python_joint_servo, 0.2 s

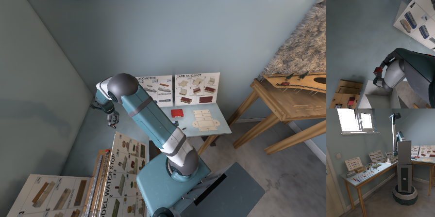R joints -21 43 92 51 70, 530 216 162, -46 43 -78, 47 -63 -62, 6, tips 18 31 107, 18 60 108, 7 45 63. Torso joints 772. Base. Camera 4 132 858, 53 -34 -78, -54 -84 0
arm.servo_j([-0.360, 0.746, 1.607, 0.884, 1.222])
arm.gripper.move(0.006)
arm.move_thumb(0.018, 0.031, 0.107)
arm.move_index(0.018, 0.060, 0.108)
arm.move_middle(0.007, 0.045, 0.063)
torso.move(0.772)
base.move(0.000, 0.000, 0.000)

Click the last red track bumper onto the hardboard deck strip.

arm.servo_j([-0.397, 0.777, 1.554, 0.987, 1.391])
arm.gripper.move(0.000)
arm.move_thumb(0.017, 0.034, 0.106)
arm.move_index(0.019, 0.053, 0.104)
